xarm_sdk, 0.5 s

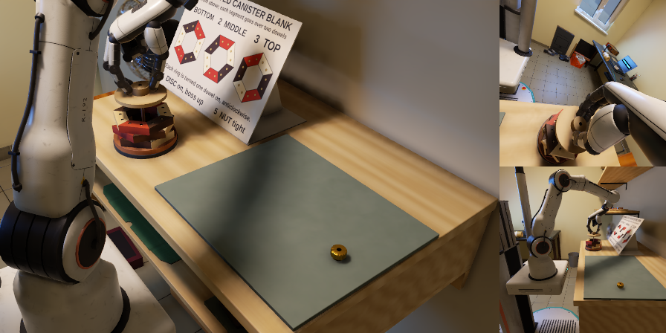R 386 375 151, 0 -1 -100, -87 50 0, 31, tips 22 41 176, 34 94 178, 9 93 177, -15 61 79, -31 59 72. Base. Camera -53 -600 661, 50 65 -57, 80 -60 2
arm.set_servo_cartesian([386.0, 375.3, 150.5, -179.9, -0.5, -120.0])
arm.set_gripper_position(195)
arm.move_thumb(21.7, 40.9, 176.5)
arm.move_index(33.8, 93.9, 178.0)
arm.move_middle(9.1, 92.9, 177.2)
arm.move_ring(-14.6, 61.1, 79.1)
arm.move_little(-31.2, 59.1, 72.0)
base.move(0.0, 0.0, 0.0)

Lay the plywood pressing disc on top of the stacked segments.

arm.set_servo_cartesian([386.0, 375.0, 137.7, -179.9, -0.4, -120.0])
arm.set_gripper_position(102)
arm.move_thumb(23.8, 54.9, 173.3)
arm.move_index(32.5, 86.1, 176.0)
arm.move_middle(9.0, 87.2, 175.2)
arm.move_ring(-14.9, 61.5, 78.7)
arm.move_little(-30.3, 58.6, 72.4)
base.move(0.0, 0.1, 0.0)
